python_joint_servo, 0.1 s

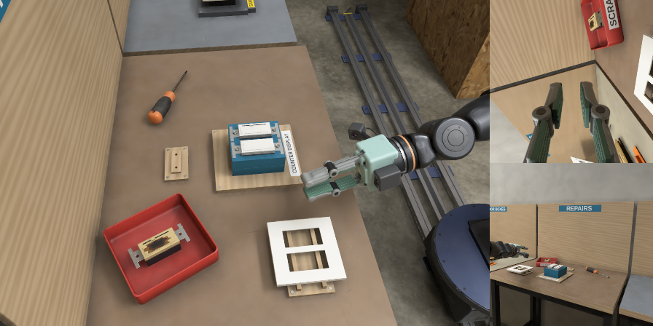R joints -16 76 50 50 53 6 49, 793 185 154, 97 18 -18, -20 15 -97, 20. Torso joints 701. Base. Camera 944 572 700, -7 -63 -77, -99 11 0
arm.servo_j([-0.271, 1.324, 0.050, 0.050, 0.921, 0.113, 0.855])
arm.gripper.move(0.020)
torso.move(0.701)
base.move(0.000, 0.000, 0.000)

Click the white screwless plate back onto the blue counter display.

arm.servo_j([-0.462, 1.215, 0.048, 0.048, 1.123, 0.418, 0.647])
